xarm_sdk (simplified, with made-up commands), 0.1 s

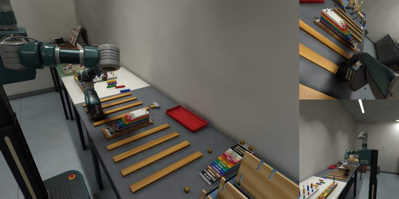R 341 -115 27, 0 -1 -100, -5 -100 1, 62, tips 15 8 125, 24 85 125, 6 85 125, -9 40 66, -21 39 60. Base. Camera 119 -1028 598, 47 75 -47, 85 -53 0
arm.set_servo_cartesian([341.1, -114.9, 26.8, 179.3, 0.1, -2.9])
arm.set_gripper_position(551)
arm.move_thumb(15.1, 8.2, 124.6)
arm.move_index(24.0, 85.4, 125.2)
arm.move_middle(6.5, 85.3, 125.1)
arm.move_ring(-9.5, 40.4, 66.3)
arm.move_little(-21.1, 39.4, 59.6)
base.move(0.0, 0.0, 0.0)

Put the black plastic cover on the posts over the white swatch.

arm.set_servo_cartesian([341.5, -115.0, 24.0, 179.4, 0.0, -2.9])
arm.move_thumb(15.2, 8.0, 124.6)
arm.move_index(23.9, 85.6, 125.2)
arm.move_middle(6.5, 85.5, 125.1)
arm.move_ring(-9.5, 40.4, 66.4)
arm.move_little(-20.9, 39.4, 59.6)
